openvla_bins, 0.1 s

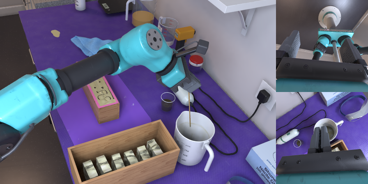R 145 -19 783, 71 48 51, 5 69 -72, 2. L -494 -311 746, -7 72 69, 53 61 -59, 94. Camera 827, 7 -72 -69

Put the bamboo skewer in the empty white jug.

126 138 138 128 128 128 1 128 128 128 128 128 128 255
